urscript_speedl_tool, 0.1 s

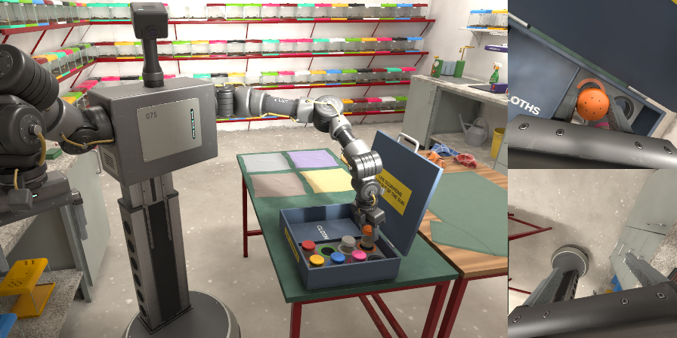R -355 360 470, 0 100 0, -73 0 -68, 110. L 403 705 990, 23 97 12, 47 0 -88, 45. Base. Camera 799, 0 42 91, 100 0 0

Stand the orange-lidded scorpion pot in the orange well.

speedl(in_tool([0.000, 0.000, 0.000, 0.00, 0.00, 0.00]), a=5) # right
rq_move(0) # right
speedl(in_tool([-0.011, 0.000, 0.025, 0.00, 0.00, 0.00]), a=5) # left
rq_move(173) # left
set_base([0.000, 0.000, 0.00])
